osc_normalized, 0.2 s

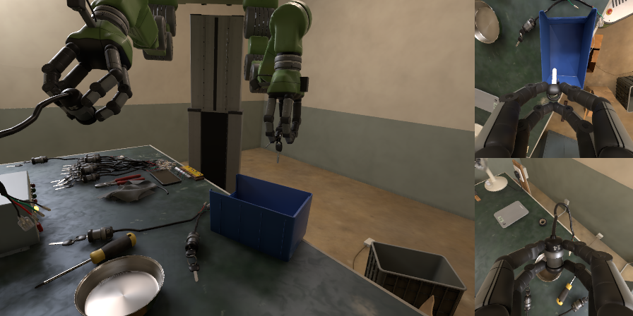R 838 -27 363, 66 5 -75, 9 -100 0, 23, tips 18 -19 146, 18 20 146, -18 22 145, -18 -21 146. L 605 290 282, 17 2 -99, -89 43 -14, 15, tips 18 15 145, 18 -16 146, -18 -5 145, -18 4 145. Camera 1193 239 416, -95 -9 -31, -10 99 5

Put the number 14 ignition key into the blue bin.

[-0.006, 0.003, -0.103, 0.000, 0.000, 0.000, 0.87, 0.000, 0.000, 0.000, 0.000, 0.000, 0.000, 0.000, 0.000, 0.000, 0.000, 0.000, 0.000, 0.003, 0.005, -0.099, 0.000, 0.000, 0.000, 0.99, 0.000, 0.000, 0.000, 0.000, 0.000, 0.000, 0.000, 0.000, 0.000, 0.000, 0.000, 0.000]
